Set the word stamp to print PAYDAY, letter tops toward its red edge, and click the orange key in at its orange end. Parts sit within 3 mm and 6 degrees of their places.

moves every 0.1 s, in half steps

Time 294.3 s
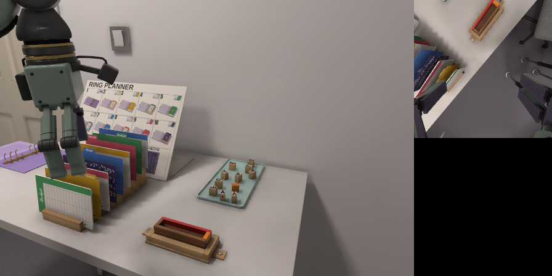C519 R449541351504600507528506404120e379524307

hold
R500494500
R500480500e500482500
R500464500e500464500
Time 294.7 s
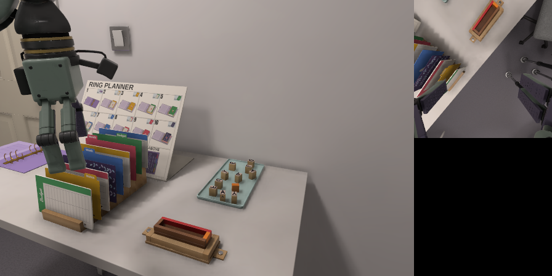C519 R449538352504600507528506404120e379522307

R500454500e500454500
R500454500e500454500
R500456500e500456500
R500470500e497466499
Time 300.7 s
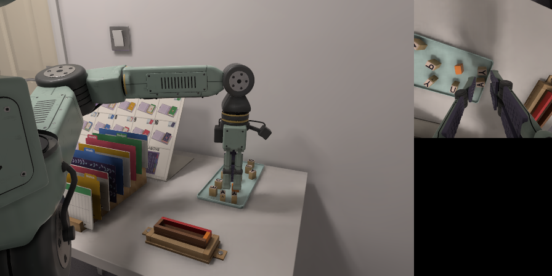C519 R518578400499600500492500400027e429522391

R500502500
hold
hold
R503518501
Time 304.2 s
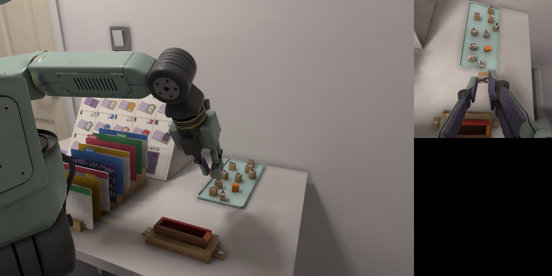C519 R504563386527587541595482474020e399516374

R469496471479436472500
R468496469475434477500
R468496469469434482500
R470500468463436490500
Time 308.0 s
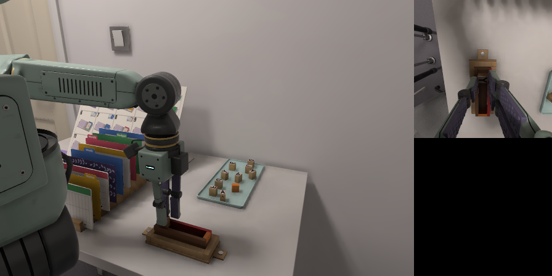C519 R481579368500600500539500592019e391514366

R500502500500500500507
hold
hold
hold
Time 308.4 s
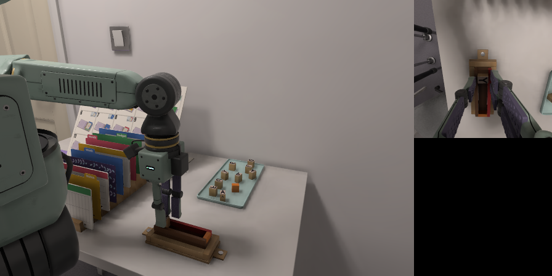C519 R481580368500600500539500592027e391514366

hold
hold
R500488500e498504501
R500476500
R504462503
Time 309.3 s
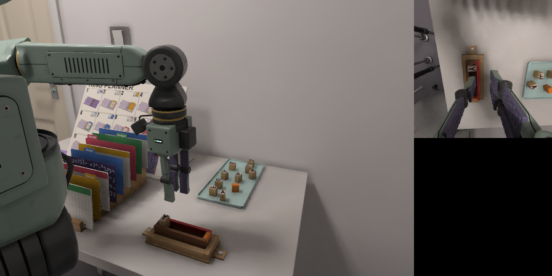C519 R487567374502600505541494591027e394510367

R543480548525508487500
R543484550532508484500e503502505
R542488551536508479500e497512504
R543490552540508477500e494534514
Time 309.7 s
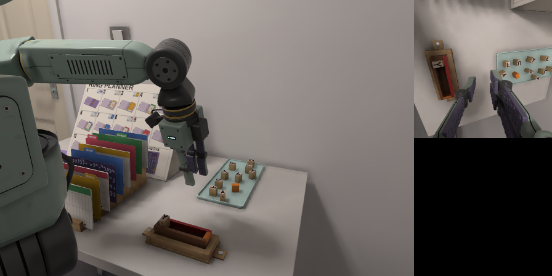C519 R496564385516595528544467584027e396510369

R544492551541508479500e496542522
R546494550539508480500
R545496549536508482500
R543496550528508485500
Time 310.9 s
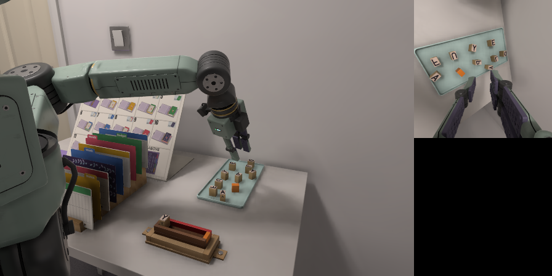C519 R524564417527587541558451566027e416521386

R541514544472508524500
R538516543472508524500
R538520543471508522500
R537526542471508522500
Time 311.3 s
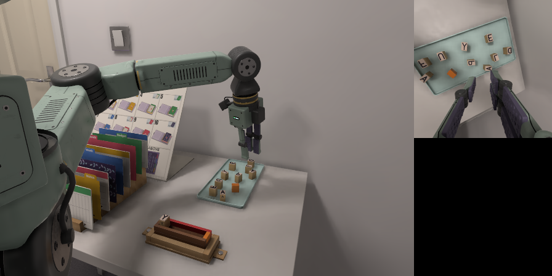C519 R533568426513598518568479570027e436521392

R533532537471508522500e601512513
R524536530476506519500e587514507
R515538521482502514500e565518505
R507534510490500507500
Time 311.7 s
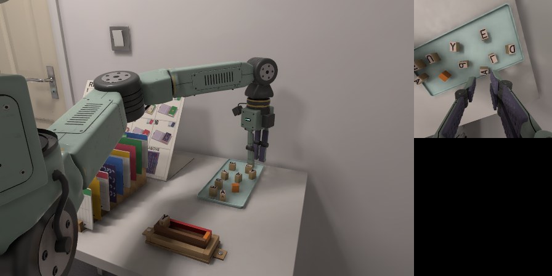C519 R538577432500600500573500569027e455525394

R502524504
hold
R498502501
R500500500
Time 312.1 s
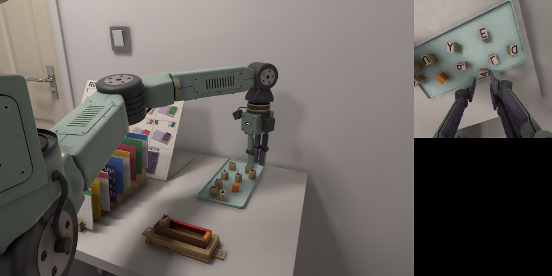C519 R538579432500600500573500569027e456526394

hold
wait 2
R501516502
R503532501500502500500
R503532501
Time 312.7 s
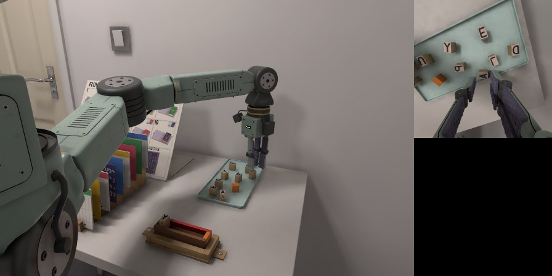C519 R538582432500600500573500568027e456528395

R500520500
R500510500
hold
R500502500
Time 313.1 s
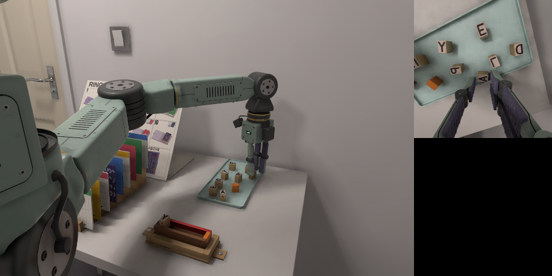C519 R538585432500600500573500568027e456529395

R498500501500500500491
hold
R500500500
hold
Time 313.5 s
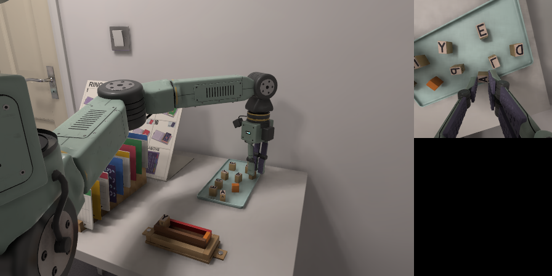C519 R538585432500600500573500568020e456530395

hold
hold
R500488500500500500497
R500476500
R500458500
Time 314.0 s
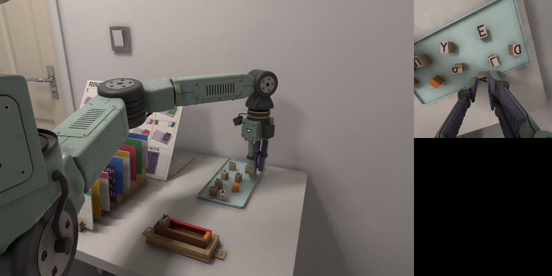C519 R538584432500600500573500568020e456528395

R499444498502502499500
R496436493509510495500
R488436486516520492500
R481442476525536487500
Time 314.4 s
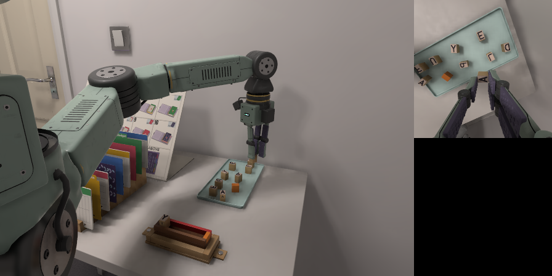C519 R537569430504600507578493562020e452521393

R475450468533548485500
R468460460538554487500
R464472456539556493500
R462484452541556497500e404500475
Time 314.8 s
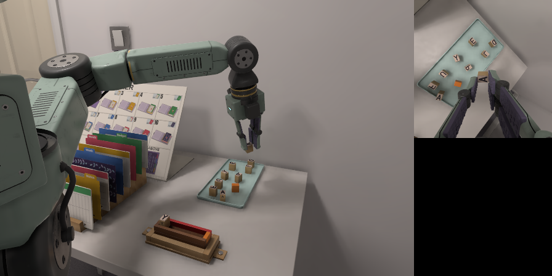C519 R531561422519594530594473523020e430516389

R460492449543556500500e407506471
R460498449543552505500e418502468
R458500445546552510500e421502464
R458500445542552517500e431496461
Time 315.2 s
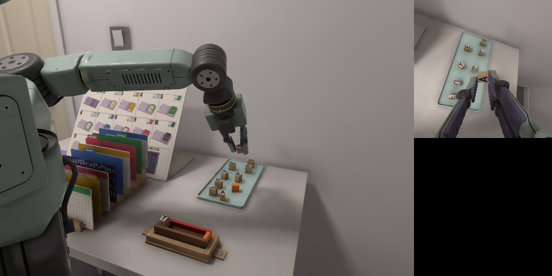C519 R521559411533580549594477474020e411516382

R459502447537550524500
R459504447530550532500
R459506447522550538500e464506478
R456506446515552542500e473520487
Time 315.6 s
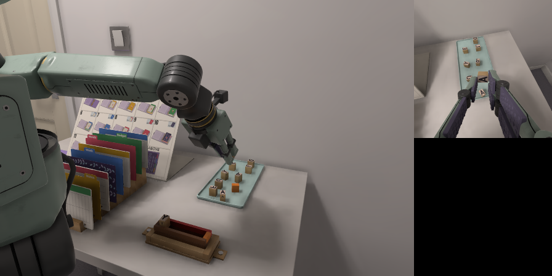C519 R512560399537575555578507438020e400515375

R456508446508552546500e477510487
R456510446498550548500
R457510443489550548500
R457510443477550548500
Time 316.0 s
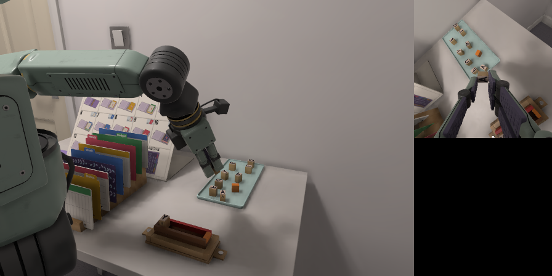C519 R502561387528586543541530414020e396515372

R456512444470548547500
R457512443470550542500
R457514443472554537500
R457518443475558531500e501518511
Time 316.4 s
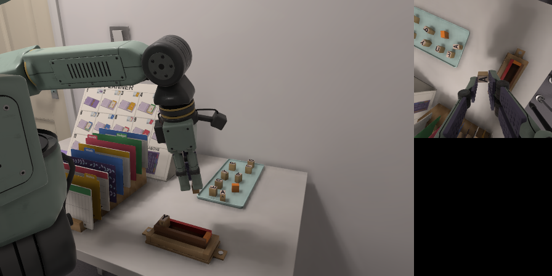C519 R493564374510598517496518402020e397517373

R462524448480556522500e496522506
R471532461485542514500
R481538476489528510500
R491536487494516505500
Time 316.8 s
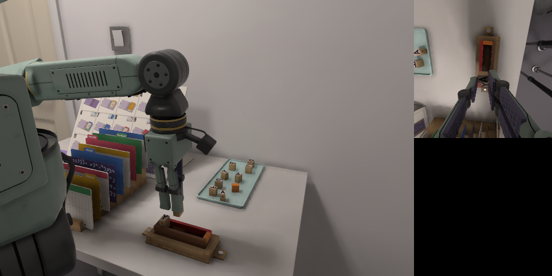C519 R486571366502600504462505407020e396522375

R498524496
R500512500
hold
hold
R500500500
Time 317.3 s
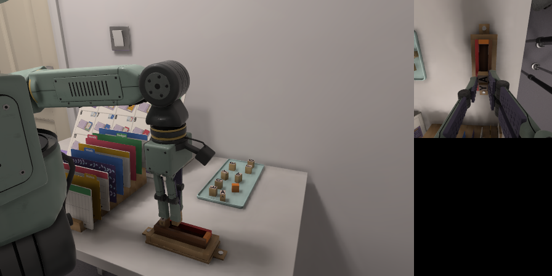C519 R486574365501600504460504408020e396524375

R498504501
R494508501
R492508502
R495508503
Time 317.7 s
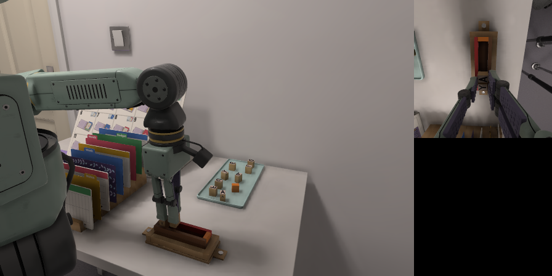C519 R484576366501600503461504408020e395525375

R498508501
R500506500
R498504501
R498508501
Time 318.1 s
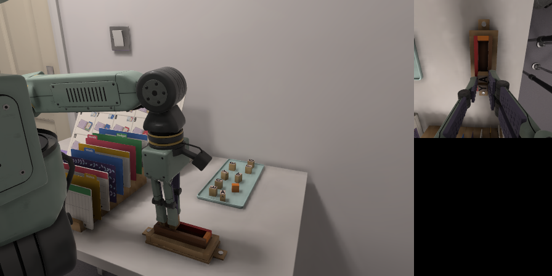C519 R484577366501600503461504408020e394526375

R498510501
R500510500
R500510500
hold
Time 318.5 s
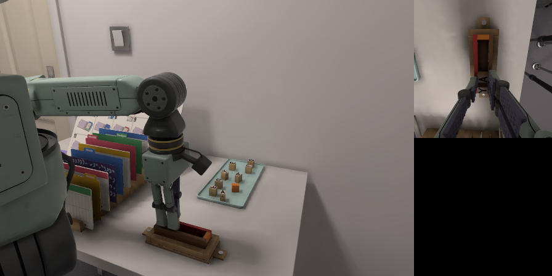C519 R484580366501600503461504408020e394527375

hold
hold
R500500500500500500507
hold
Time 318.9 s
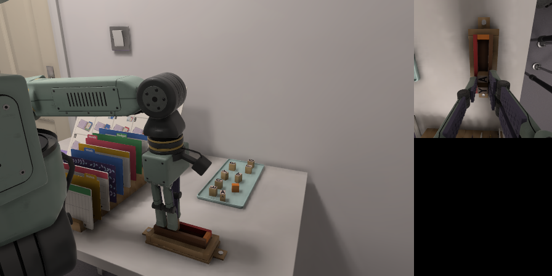C519 R484580366501600503461504408021e394527375

hold
hold
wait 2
R500488500
R501472502
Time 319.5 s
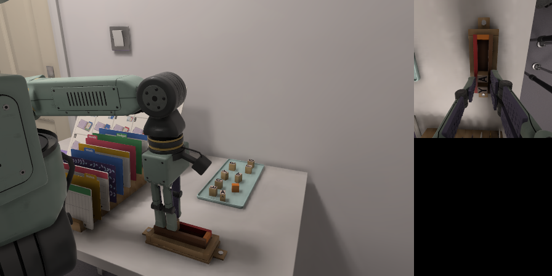C519 R484579366501600503461504408027e394527375

R504452507
R510440515502502499500
R521444532505508497500
R532452549509516495500
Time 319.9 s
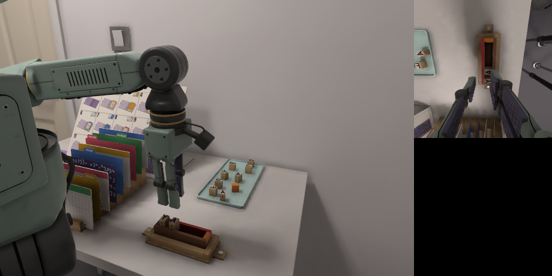C519 R486567370503600505458506409027e396522375

R539466563519526493500
R542478568529534490500
R543488570538536487500
R546494573546538485500
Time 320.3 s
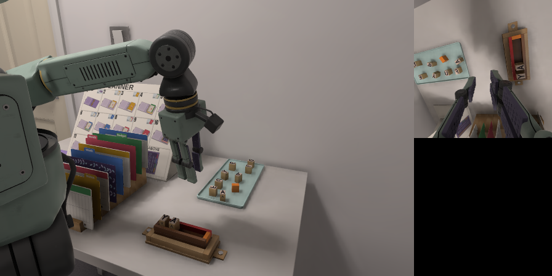C519 R495561384513597523440526424027e400523378

R545498571546538490500
R545500569545538495500
R545500571546538497500
R545502571546536499500
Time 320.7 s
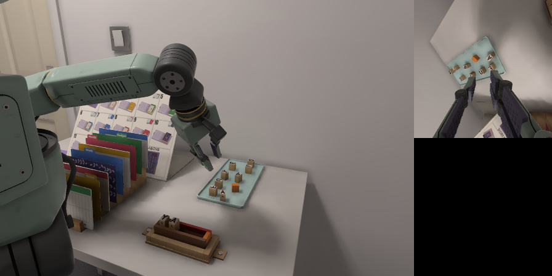C519 R504561398526586545426547452027e400528380

R545502571543536505500
R545504571538536512500
R545506569530536518500
R544508568522536525500
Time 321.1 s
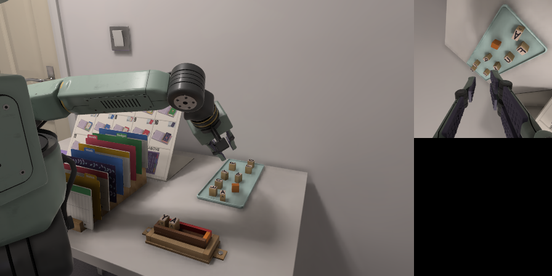C519 R514562414535572560415551489027e404528382

R544508568513534529500
R542512568504534534500
R542514568491536539500e571482529
R540516565481534541500e586488532
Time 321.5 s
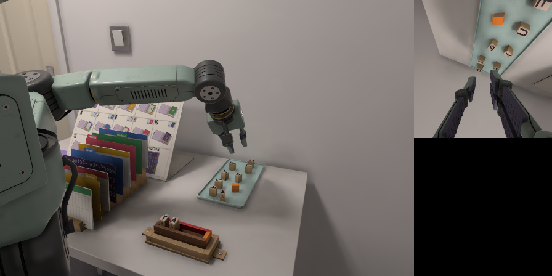C519 R525564431532579553405526518027e416524387

R542518564474534541500
R542520564472536537500
R541524562470536533500
R535526556471530531500
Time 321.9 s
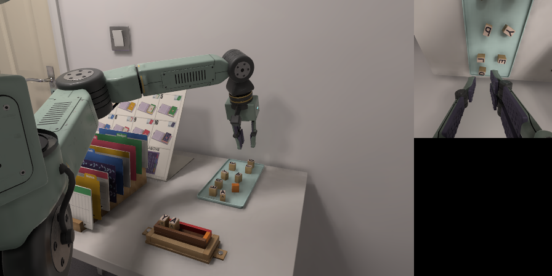C519 R533568443519593530408507538027e441524394

R531534547474526524500
R525542539480520517500
R513540525488512511500
R505532509
